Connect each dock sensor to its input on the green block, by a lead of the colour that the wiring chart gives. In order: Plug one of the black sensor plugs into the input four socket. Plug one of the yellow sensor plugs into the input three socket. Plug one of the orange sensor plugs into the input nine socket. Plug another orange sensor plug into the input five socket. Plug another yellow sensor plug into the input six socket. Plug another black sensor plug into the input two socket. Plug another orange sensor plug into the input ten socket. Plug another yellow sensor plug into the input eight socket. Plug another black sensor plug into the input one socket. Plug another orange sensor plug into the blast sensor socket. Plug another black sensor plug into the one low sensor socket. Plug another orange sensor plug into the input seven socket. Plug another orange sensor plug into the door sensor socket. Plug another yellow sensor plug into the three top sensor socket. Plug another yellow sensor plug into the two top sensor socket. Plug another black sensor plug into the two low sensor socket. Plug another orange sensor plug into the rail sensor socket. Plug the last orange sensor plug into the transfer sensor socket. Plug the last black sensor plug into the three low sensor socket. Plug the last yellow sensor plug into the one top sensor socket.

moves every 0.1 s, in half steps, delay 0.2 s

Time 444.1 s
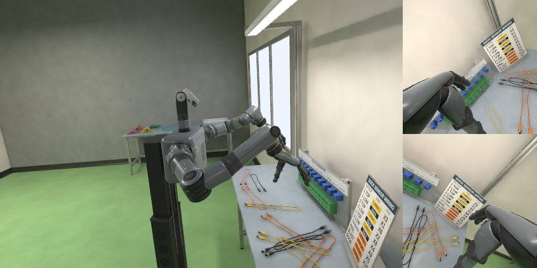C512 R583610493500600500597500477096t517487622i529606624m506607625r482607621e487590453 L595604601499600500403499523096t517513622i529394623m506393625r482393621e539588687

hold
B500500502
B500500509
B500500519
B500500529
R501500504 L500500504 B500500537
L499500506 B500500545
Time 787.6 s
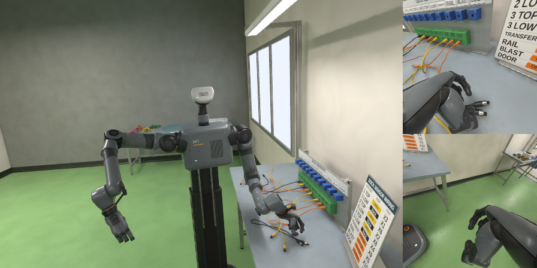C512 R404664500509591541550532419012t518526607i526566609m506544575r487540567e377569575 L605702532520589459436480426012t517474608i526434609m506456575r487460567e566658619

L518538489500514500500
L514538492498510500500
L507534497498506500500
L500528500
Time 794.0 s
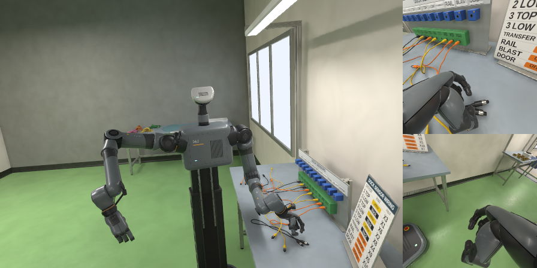C512 R404665499509591541550532419012t518526607i526566609m506544575r487540567e377569575 L605702532518589458433480429012t517473608i526434609m506456575r487460567e567657621

L501500504500534500500
L501500504500534500500e531486540
L501500506498532500500
L499500508498528500500
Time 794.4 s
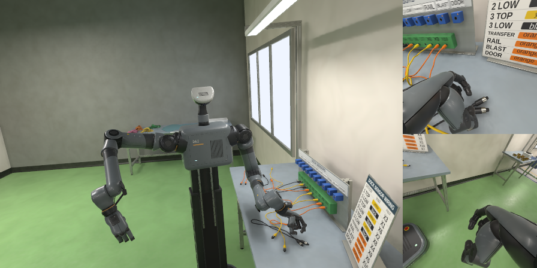C512 R404664500509591541550532419012t518526607i526566609m506544575r487540567e377569575 L605702533507589455417481447012t517473608i526434609m506456575r487460567e571656629

L499500508500516500500
hold
hold
hold
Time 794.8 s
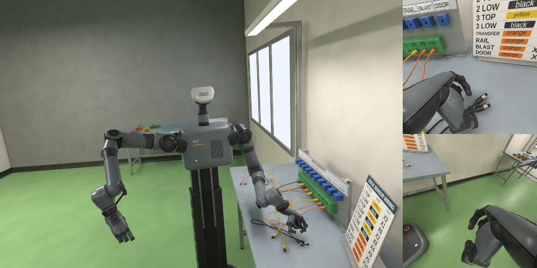C512 R404664500509591541550532419012t518526607i526566609m506544575r487540567e377569575 L605702534499589455409480464012t517473608i526434609m506456575r487460567e576653636

hold
L500498502500484500500
L497498506500470500500
L495500505500464500500
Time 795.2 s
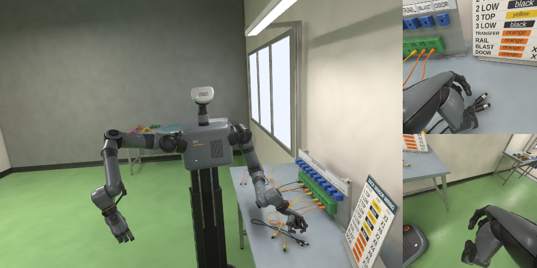C512 R404665499509591541550532419012t518526607i526566609m506544575r487540567e377569575 L605702534499589455409480464012t517473608i526434609m506456575r487460567e576653636

L493502505500464500500e475512469
L493500503500464500500
L497500504500466500500
L500500502500480500500
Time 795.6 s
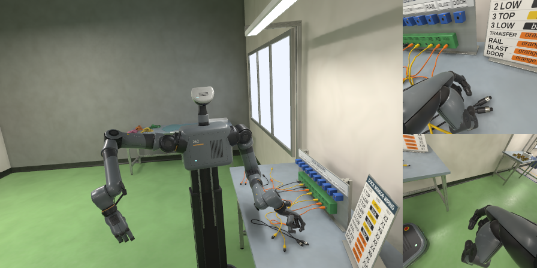C512 R404665500509591541550532419012t518526607i526566609m506544575r487540567e377569575 L604702535510589455420480443012t517473608i526434609m506456575r487460567e570656631

hold
hold
L503508484500510500500
L506516467500520500500
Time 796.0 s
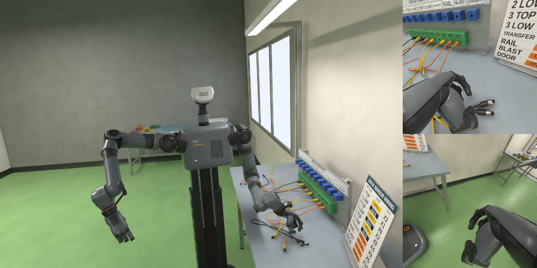C512 R404665500509591541550532419012t518526607i526566609m506544575r487540567e377569575 L604702536517589457430480431012t517473608i526434609m506456575r487460567e566657626

L508518459500524500500
L508520459500526500500
L508528459500528500500
L507536461500526500500e528494483
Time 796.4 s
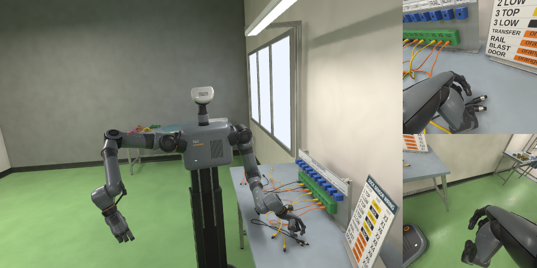C512 R404665500509591541550532419012t518526607i526566609m506544575r487540567e377569575 L605705530512589456422480440012t517473608i526434609m506456575r487460567e569657624

L505534474500516500500
L501530496
L493528517i500496502
L488528530
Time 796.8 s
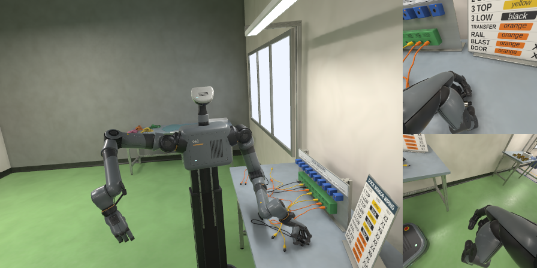C512 R404664500509591541550532419012t518526607i526566609m506544575r487540567e377569575 L606710522505589455413481454010t517473608i525437607m506456575r487460567e574656620

L486528540i501494504
L486526544i501493505
L488526532i501492505
Li501490506
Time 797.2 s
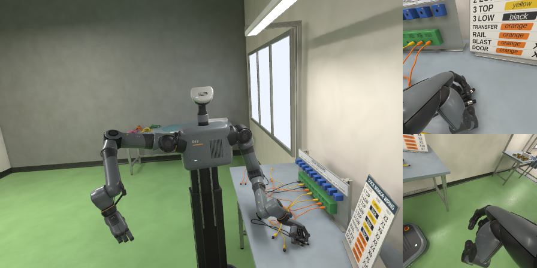C512 R403665500509591541550532419012t518526607i526566609m506544575r487540567e377569575 L605711526506589454412483455010t517473608i525438606m506456575r487460567e573656625

Li501489507
L501526508i501488507
Li501487508
Li501486508
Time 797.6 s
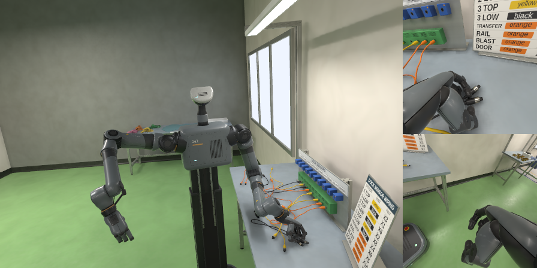C512 R403665500509591541550532419012t518526607i526566609m506544575r487540567e377569575 L603711529506589454412482455009t517473608i525438606m506456575r487460567e572656627

Li501485508
Li501485508
Li501490505
L504516501
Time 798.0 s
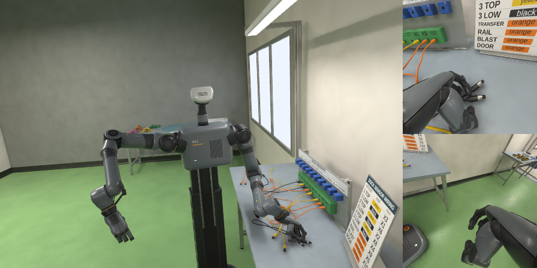C512 R403665500509591541550532419012t518526607i526566609m506544575r487540567e377569575 L603712530505589455413482455012t517473608i526433610m506456575r487460567e572656628

L505506507501492504500i501491504
L506492513501480504500e492502500
L507480518499474504500i501494502
L505468519499474504500i500499500
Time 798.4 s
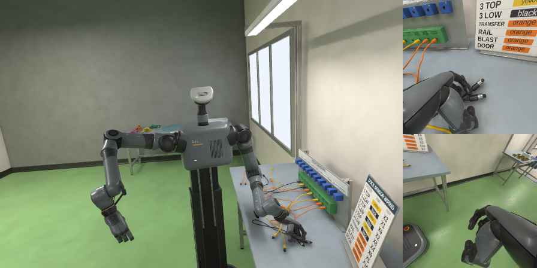C512 R403665500509591541550532419012t518526607i526566609m506544575r487540567e377569575 L603711530506589455414482453014t517474608i526430612m506456575r487460567e571656628

L500464520500474502500i500506497
L498462520500474500500i499508496
L497476514500482500500i500507496
L501490504500492500500
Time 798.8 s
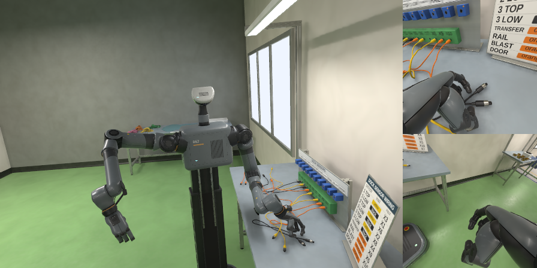C512 R404664500509591541550532419012t518526607i526566609m506544575r487540567e377569575 L604705534513589456425480437016t517474608i526427613m506456575r487460567e568657627

hold
hold
hold
hold
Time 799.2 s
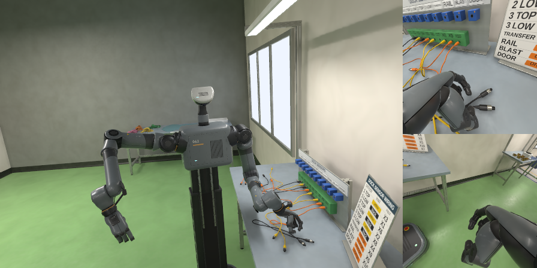C512 R404664499509591541550532419012t518526607i526566609m506544575r487540567e377569575 L604702536517589457430480431012t517473608i526433609m506456575r487460567e566657626

hold
hold
hold
hold
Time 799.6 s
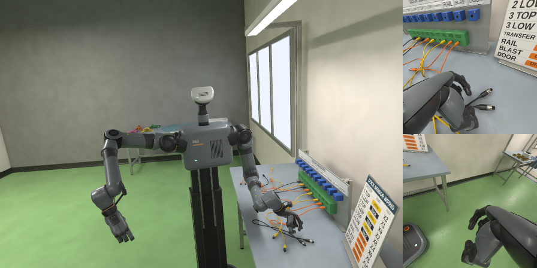C512 R404664500509591541550532419012t518526607i526566609m506544575r487540567e377569575 L604702536517589457430480431012t517473608i526433609m506456575r487460567e566657626

hold
hold
hold
hold
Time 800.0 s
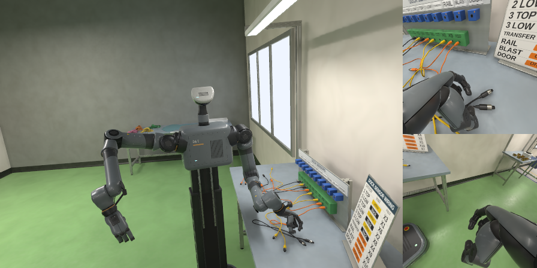C512 R404664500509591541550532419012t518526607i526566609m506544575r487540567e377569575 L604702536517589457430480431012t517473608i526433609m506456575r487460567e566657626

hold
hold
hold
hold
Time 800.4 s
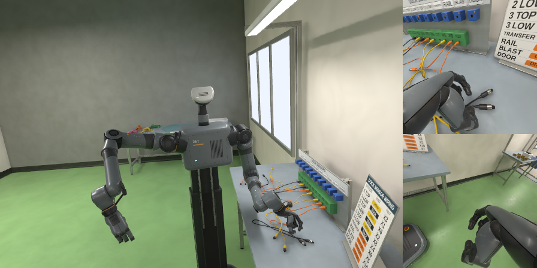C512 R404664500509591541550532419012t518526607i526566609m506544575r487540567e377569575 L604702536517589457430480431012t517473608i526433609m506456575r487460567e566657626

hold
hold
hold
hold
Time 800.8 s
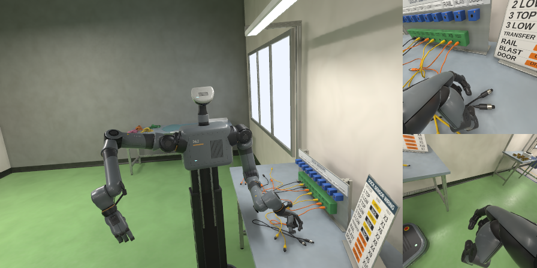C512 R404664500509591541550532419012t518526607i526566609m506544575r487540567e377569575 L604702536517589457430480431012t517473608i526433609m506456575r487460567e566657626

hold
hold
L502500502500512500500
L502500502500526500500
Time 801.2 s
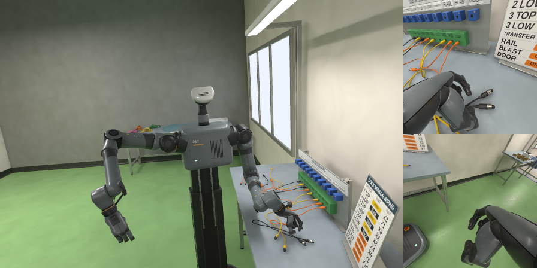C512 R404664500509591541550532419012t518526607i526566609m506544575r487540567e377569575 L604702536517589457430480431012t517473608i526433609m506456575r487460567e566657626

L501500504500530500500
L501500506500526500500e526488533
L501500504500516500500
hold
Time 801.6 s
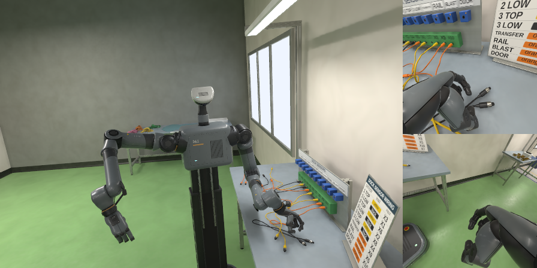C512 R404665500509591541550532419012t518526607i526566609m506544575r487540567e377569575 L604702536510589456421480442012t517473608i526433609m506456575r487460567e569656631

hold
hold
hold
L511516463500504500500
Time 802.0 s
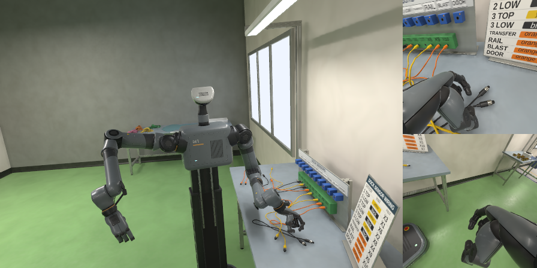C512 R404664500509591541550532419012t518526607i526566609m506544575r487540567e377569575 L604702537507589455417480448012t517473608i526433609m506456575r487460567e571655634

L521532429500506500500
L524538425500506500500
L517540444
L509536471
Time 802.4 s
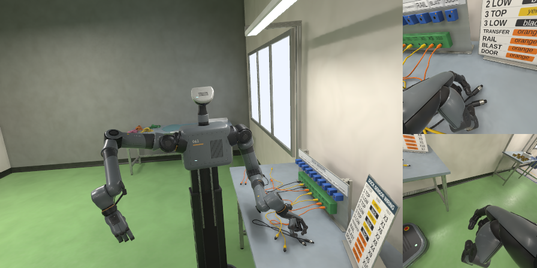C512 R404664500509591541550532419012t518526607i526566609m506544575r487540567e377569575 L606706530506589455416480450012t517473608i526433609m506456575r487460567e573656626

L501526496e505498493
L494524519m500499501
L492524533
L491518537
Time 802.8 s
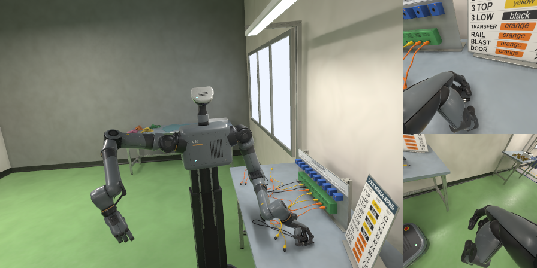C512 R403665500509591541550532419012t518526607i526566609m506544575r487540567e377569575 L608711522506589455414482451011t517473608i526434609m506457574r487460567e574656619

L487512536m500499503
L487510526498500502500
hold
hold
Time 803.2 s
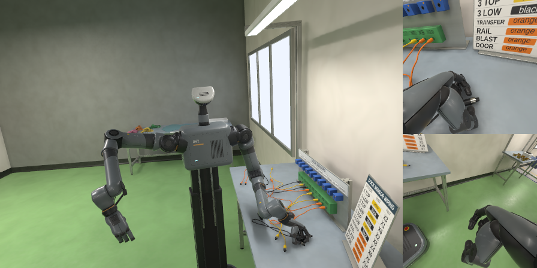C512 R404664499509591541550532419012t518526607i526566609m506544575r487540567e377569575 L606713528505589455415481452012t518473608i526434608m506456575r487460566e573656625

Li500500501
hold
hold
Li500499501r500499501
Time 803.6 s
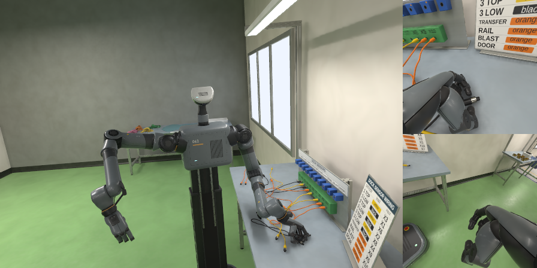C512 R404665500509591541550532419012t518526607i526566609m506544575r487540567e377569575 L606713529505589455414481452012t517473608i526434608m506456576r487460566e572656626

Lm500500499
hold
Li500499501
hold
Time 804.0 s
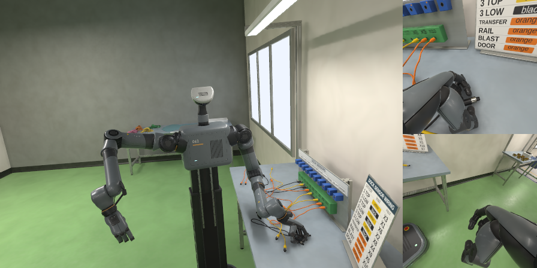C512 R404665500509591541550532419012t518526607i526566609m506544575r487540567e377569575 L605713529506589455414481452012t517473608i526434609m506456576r487460566e572656626

hold
Lr500500501
hold
L498498510
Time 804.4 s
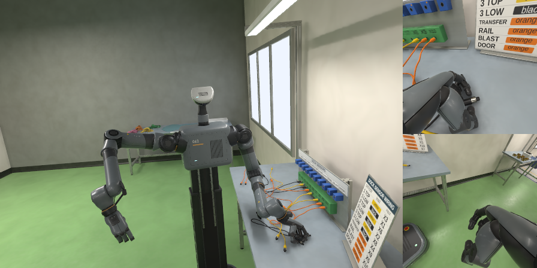C512 R404665500509591541550532419012t518526607i526566609m506544575r487540567e377569575 L605713529506589455414481452012t517473608i526434609m506456575r487460567e572656626

L496484520500498502500r500499501
L496470524498496500500
L496464524498496500500
L495464526500496500500i500500499r500500499e502496523
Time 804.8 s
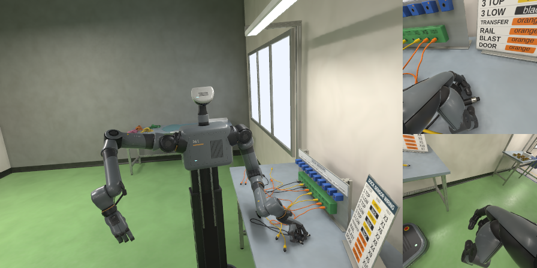C512 R404665499509591541550532419012t518526607i526566609m506544575r487540567e377569575 L605712531505589455415481451012t517473608i526433610m506456575r487460567e572656628

L496464524500496500500
L497476516r500501499
hold
hold
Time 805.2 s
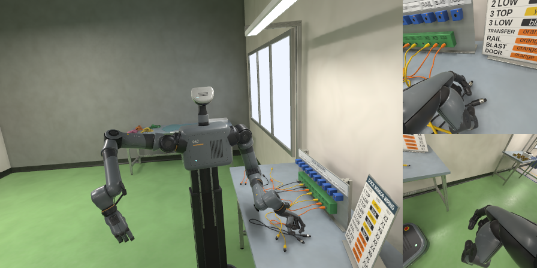C512 R404665500509591541550532419012t518526607i526566609m506544575r487540567e377569575 L604703536507589455416481449012t517473608i526434609m506456575r487459567e571655633

hold
hold
hold
L498500500
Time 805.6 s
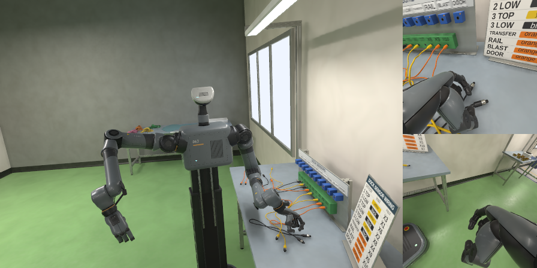C512 R404664500509591541550532419012t518526607i526566609m506544575r487540567e377569575 L604702537507589455417480449012t517474608i526434609m506456575r487460567e571655634

hold
hold
hold
L507516493500496500500
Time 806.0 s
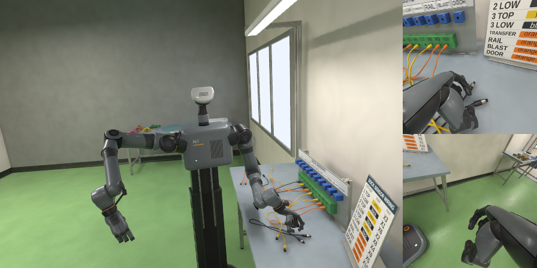C512 R404664500509591541550532419012t518526607i526566609m506544575r487540567e377569575 L604702537507589455417480449012t517474608i526434609m506456575r487460567e571655634

L513532486500494500500
L513538486500496500500
L510538490500496500500
L505534495
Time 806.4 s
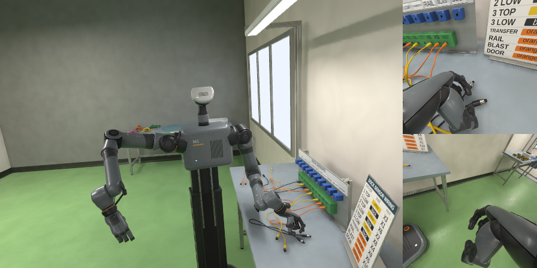C512 R404664500509591541550532419012t518526607i526566609m506544575r487540567e377569575 L605706536508589455418480447012t517474608i526434609m506456575r487460567e571655632

L500526500
L498516502
hold
Li500500501
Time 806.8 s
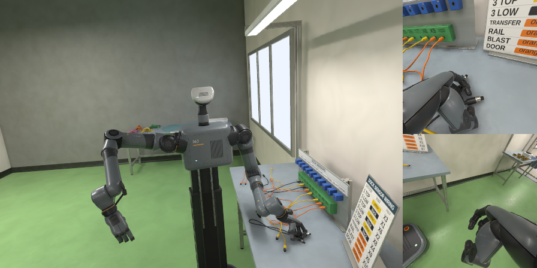C512 R404664500509591541550532419012t518526607i526566609m506544575r487540567e377569575 L606712534509589455419481445012t517474608i526434608m506456575r487460567e570656629

hold
Li500499501
Lm500500501
hold
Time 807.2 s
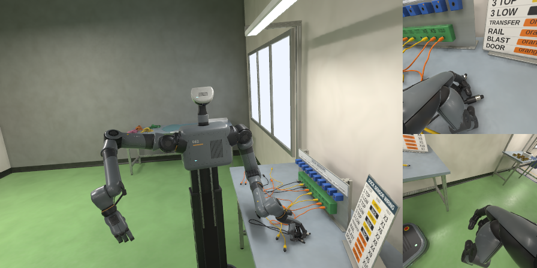C512 R404665500509591541550532419012t518526607i526566609m506544575r487540567e377569575 L606713534510589456418482445012t517473608i526435609m506456575r487460566e570656629

hold
hold
hold
hold
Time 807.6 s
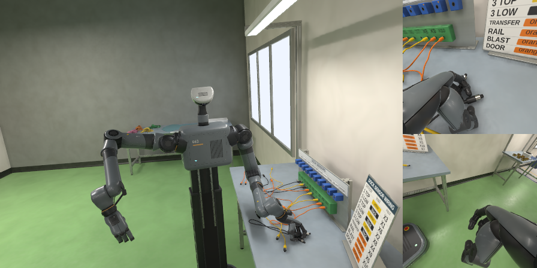C512 R404665500509591541550532419012t518526607i526566609m506544575r487540567e377569575 L606713534510589456418482445012t517473608i526434609m506456575r487460567e570656629

Li500498500
hold
Lt500499500i500500501
L504506503499494504500t500495500i500504500e504498501
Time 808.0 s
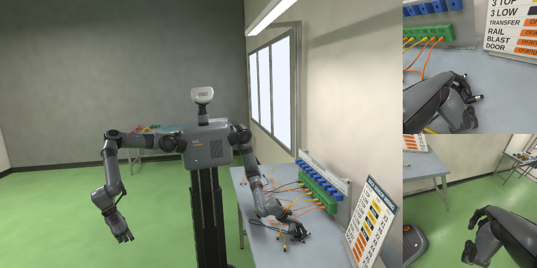C512 R404665500509591541550532419012t518526607i526566609m506544575r487540567e377569575 L606713534510589456418482445012t517473608i526434609m506456575r487460566e570656629

L504500503499488504500i500505500
L502500502498490502500i500505500
L500502500498494502500i500505500
Lt500499500i500505500
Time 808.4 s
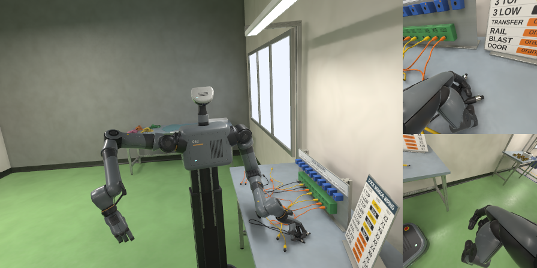C512 R404664500509591541550532419012t518526607i526566609m506544575r487540567e377569575 L606713534511589456421481442006t518470608i525438609m506456575r487460566e570656628

Lt500499500i500505500
Lt500501500i500501500
Lt500495498i499506497m500500498r500500499
Lt501489495i499510494m500501497r500500497
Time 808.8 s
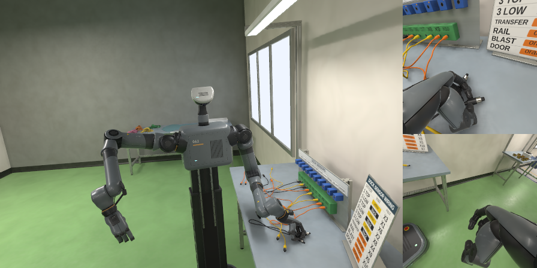C512 R404664500509591541550532419012t518526607i526566609m506544575r487540567e377569575 L606713534512589456423481440002t518468608i525443609m506456575r487460566e570656627

Lt502487494i499512493m500500497
L500484500m500500497r500500497
L500458500498502500500t502487495m500500497r500500497
L501430496489508502500t502487494m500500497r500500497
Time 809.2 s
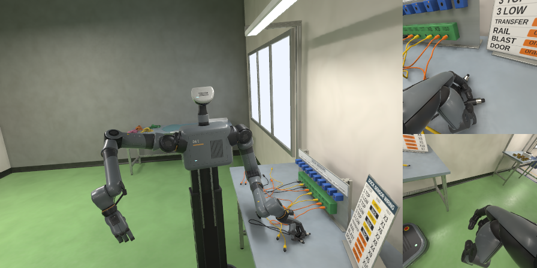C512 R404664500509591541550532419012t518526607i526566609m506544575r487540567e377569575 L607713534512589456423480440001t517468607i525444609m506456573r487460564e570656627

L502410490479514506500i499512492m500500497r500500497e510492534
L499396484467522512500e516486548
L498386477457530514500m500500497r500499497e516480558
L500380476450534515500e516478558
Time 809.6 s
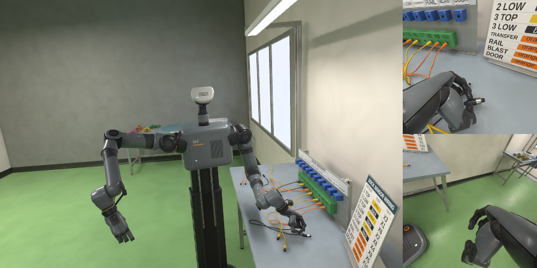C512 R404665499509591541550532419012t518526607i526566609m506544575r487540567e377569575 L606699533507585448420474446001t517467608i525444609m506456569r487460560e570655632

L503380474448534515500m500500497e517478550
L503380472450534515500m500500497r500499499e521478539
L505378471453534514500e530478526
L507378471455532514500e536478513
